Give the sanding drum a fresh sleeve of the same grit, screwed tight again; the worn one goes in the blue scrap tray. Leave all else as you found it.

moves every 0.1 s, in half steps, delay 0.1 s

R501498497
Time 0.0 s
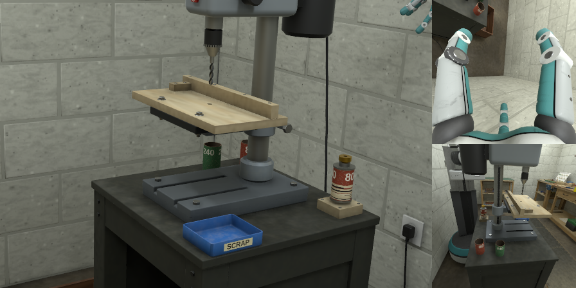C516 R632529727428566521514484598158t500410647i585472647m553573647r447573647l415472647e677443622

R497504488497502497500t500504500i496501500m498497500r502497500l504501500
R490512472491506495500t500507500i493502500m496494500r504494500l507502500
R477524449483510492500t500510500i491503500m494492500r506492500l509503500
R468538427475512487500t500510500i491503500m494492500r506492500l509503500
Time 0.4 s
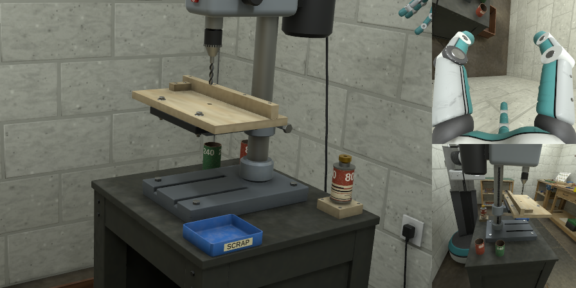C516 R630532722431570519517490598149t500417647i578474647m549567647r451567647l422474647e676442619

R462544414473514483500t500509500i490503500m494492500r506492500l510503500
R461546408474516481500t500506500i490504500m494491500r506491500l510504500
R461548406476516480500t500505500i490504500m494491500r506491500l510504500
R461548408476514480500t500505500i490503500m494491500r506491500l510503500
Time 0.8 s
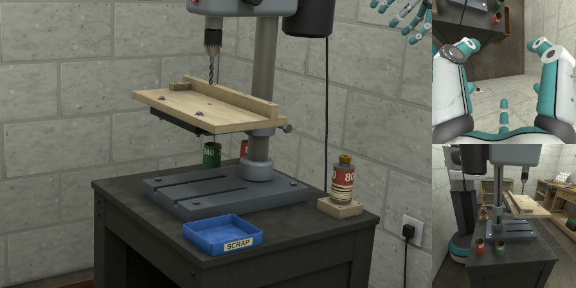C516 R622542703443581512529506596126t500427647i566479647m541556647r459556647l433479647e673438610

R461548408480512478500t500506500i490503500m494491500r507491500l510503500
R461546408482510479500t500507500i489503500m493491500r507491500l511503500
R461546408485508480500t500508500i489503500m493491500r507491500l511503500
R461546408487506480500t500509500i489504500m493491500r507491500l511504500
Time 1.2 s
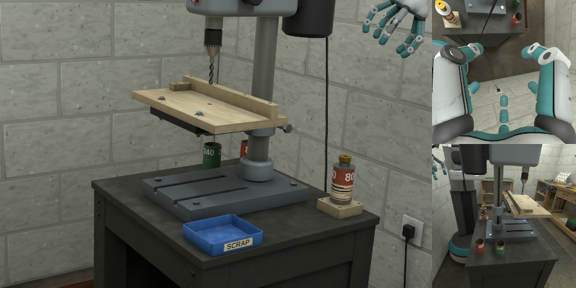C516 R614553683457590504538514592103t500435647i554482647m534546647r467546647l446482647e670437603

R460546409488504479500t500509500i489504500m493491500r507491500l511504500
R460546409491504480500t500509500i489504500m493491500r507491500l511504500
R460546409494502481500t500509500i489504500m493490500r507490500l511504500
R459544407496500480500t500510500i489504500m493490500r507490500l511504500
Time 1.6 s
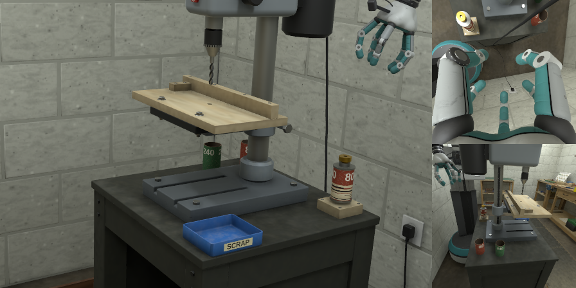C516 R605564663471596500542513590077t500447647i541487647m526535647r475535647l459487647e666436600

R457542408496498482500t500510500i489504500m493490500r507490500l511504500
R453540409497498484500t500511499i488503499m493490499r507490499l511503499
R450538411497496484500t500511499i492502499m496495499r504495499
R448538412500496485500t500511500i494502500m496495500r503495500l506502500
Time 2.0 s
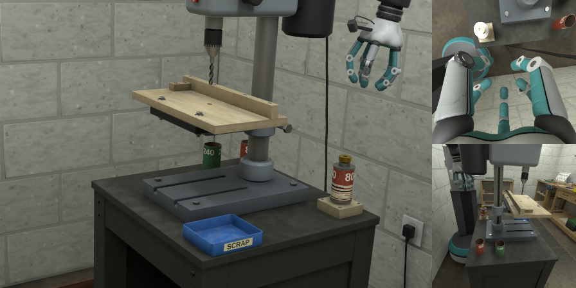C516 R595573643485599498542508590051t500460646i529491647m518524647r482524647l471490647e659438599

R446538412500496485500t500511500i496502500m497496500r503496500l505502500
R448540412502496484500t500511500i497501500r502497500
R451546419502498486500t500505498i491503497m495493497r505493497l508503497
R459554431502500490500t500513494i479507489m487482489r513482489l521507489
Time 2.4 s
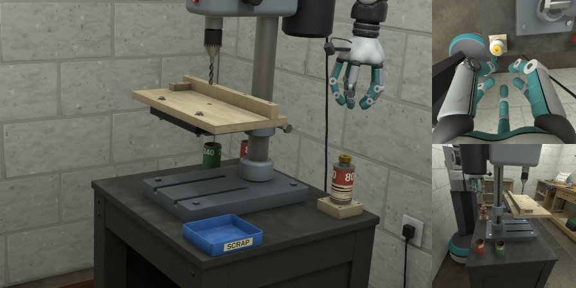C516 R584582625497600499540502592036t500472646i524492646m514520646r485520646l476493646e645441598

R474556455502500495500t500502500i501500500m501501500r500501500l499500500
R490550483t500503500i497501499m498497499r502497499l503501499
R501532497t500508497i492502496m495494496r505494496l508502496
R504512500498500501500t500498502i507498503m504506503r496506503l493497503
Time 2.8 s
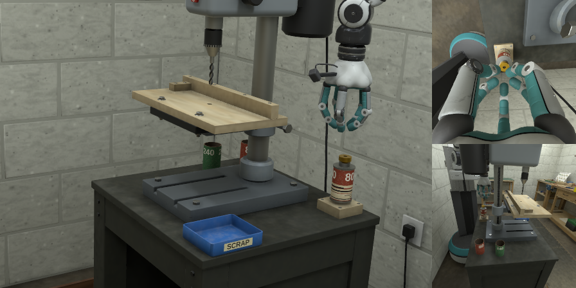C516 R580593619500600501540499592019t500479644i515495642m509512642r491513642l485495642e635446599

Rr494508504
R503498501
hold
Ri502499501
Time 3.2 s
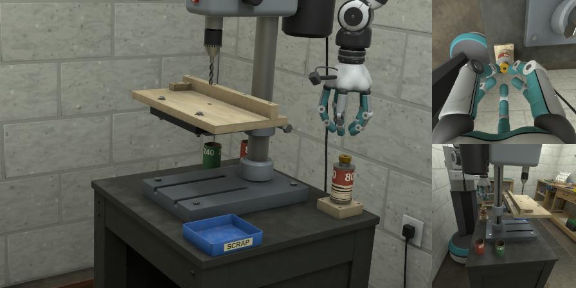C516 R580593619500600500540500592033t500475647i524493646m514520646r486520646l476492646e635447599

hold
R504496500
hold
hold
R505502502
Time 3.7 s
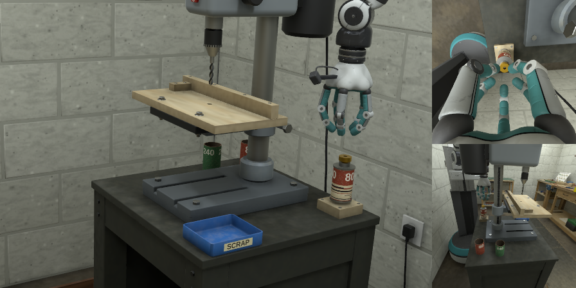C516 R580593619500600500540500592034t500475647i524492647m515520646r485520646l476492646e635446599

R512516508
R516534512
R516546512
R516552511
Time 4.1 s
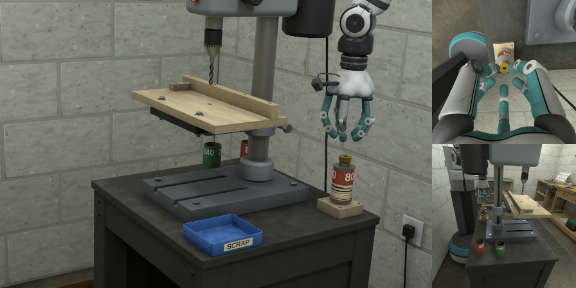C516 R582599621500600500540500592034t500475647i524492647m515520646r485520646l476492646e631449602

R511548506
R505542502
R503536501
R503530501
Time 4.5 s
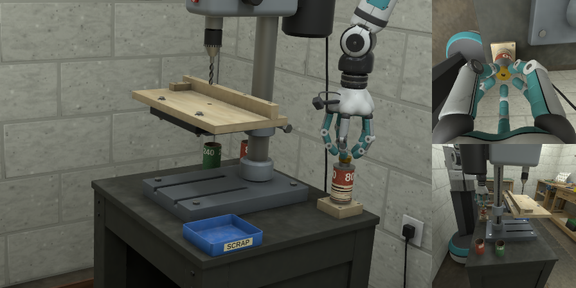C516 R583609622500600500540500592034t500475647i524492647m515520646r485520646l476492646e625455605

R503516501
hold
hold
R504494498t500502500i498500500m499499500r500499500l501501500
